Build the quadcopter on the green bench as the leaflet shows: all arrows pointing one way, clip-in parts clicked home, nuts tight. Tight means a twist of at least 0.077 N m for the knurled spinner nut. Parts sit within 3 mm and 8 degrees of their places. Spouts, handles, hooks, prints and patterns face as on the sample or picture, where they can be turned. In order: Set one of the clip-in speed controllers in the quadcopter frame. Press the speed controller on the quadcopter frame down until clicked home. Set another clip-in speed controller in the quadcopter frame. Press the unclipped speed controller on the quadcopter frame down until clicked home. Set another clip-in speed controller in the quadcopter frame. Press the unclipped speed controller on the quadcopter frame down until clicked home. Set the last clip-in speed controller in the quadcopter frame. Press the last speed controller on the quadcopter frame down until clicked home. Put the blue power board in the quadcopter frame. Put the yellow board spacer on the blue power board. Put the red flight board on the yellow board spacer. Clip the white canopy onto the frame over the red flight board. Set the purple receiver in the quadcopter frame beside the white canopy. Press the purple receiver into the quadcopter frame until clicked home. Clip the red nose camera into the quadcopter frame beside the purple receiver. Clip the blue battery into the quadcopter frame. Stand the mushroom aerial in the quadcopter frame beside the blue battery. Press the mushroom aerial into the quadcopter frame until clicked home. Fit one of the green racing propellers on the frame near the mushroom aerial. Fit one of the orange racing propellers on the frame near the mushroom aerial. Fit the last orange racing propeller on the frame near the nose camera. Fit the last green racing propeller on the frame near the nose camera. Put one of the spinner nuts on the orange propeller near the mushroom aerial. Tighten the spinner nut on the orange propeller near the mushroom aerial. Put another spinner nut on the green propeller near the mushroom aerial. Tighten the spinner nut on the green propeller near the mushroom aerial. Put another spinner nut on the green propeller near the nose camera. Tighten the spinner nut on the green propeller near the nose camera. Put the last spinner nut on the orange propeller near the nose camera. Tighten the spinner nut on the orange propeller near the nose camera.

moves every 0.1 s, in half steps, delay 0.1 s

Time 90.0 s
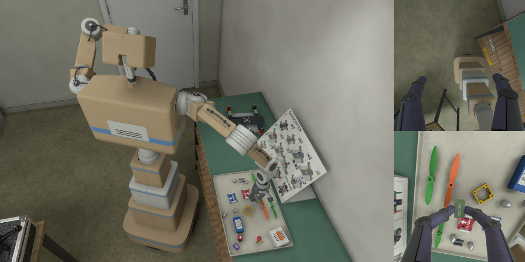C549 R579808407500600500407500463015t500484646i500516647e546693405 L421753577500600500597500476126t500575646i500426647e372664559

R501496612500506500500e527508521
R499494616500508500500
R498494613500508500500
R500494614502508501500
R499494616502508501500e544522544
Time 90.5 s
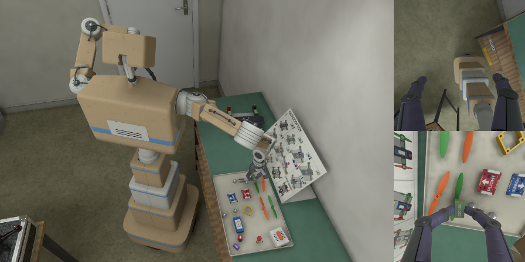C549 R580808437500600500405500469015t500484646i500516647e554694412 L421753577500600500597500476126t500575646i500426647e372664559

R499494616500508500500
R497494615500508500500
R497492615500508500500
R496492614501508498500
R496492614501508498500
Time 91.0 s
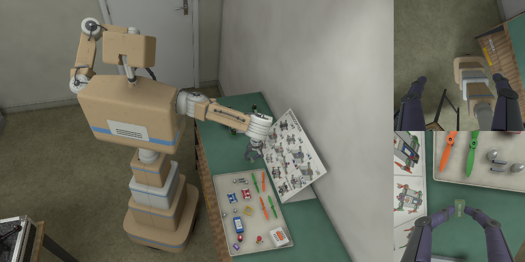C549 R580807467500600500403500476015t500484646i500516647e566700427 L422753577500600500597500476126t500575646i500426647e372664559

R495492615502508501500
R497492612500508500500
R496490614500508500500
R497490612500508500500
R504490611500508500500 L497498498
